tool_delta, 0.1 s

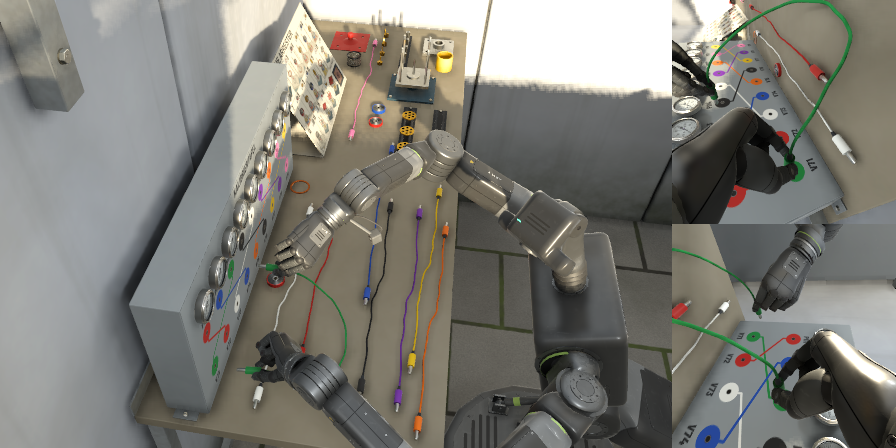R -118 987 859, -76 65 6, -19 -13 -97, 2, tips 14 35 124, 16 58 125, 6 45 62, -10 43 56, -22 42 51. L -151 1078 675, -76 65 7, -15 -7 -99, 3, tips 16 -34 124, 16 -59 126, 6 -45 62, -10 -43 56, -22 -42 51. Base. Camera 1182, 0 71 71, 100 0 0

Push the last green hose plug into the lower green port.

R490510521498499498498t504520492i503482492m500500500r500500500l500500500 L499492529502499502497t501487496i502515495m500500500r500501500l501501500 B500500500
